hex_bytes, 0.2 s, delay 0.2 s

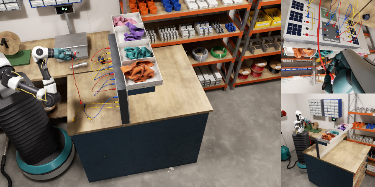R -449 1087 1353, 99 -17 1, 14 83 54, 1, tips 17 35 106, 18 57 108, 6 45 62, -10 43 56, -22 42 51. Base. Camera 1691, -2 73 68, 100 3 0

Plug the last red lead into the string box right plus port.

800800800800800800FFF800800800800800800800800800800800800800800800800800800
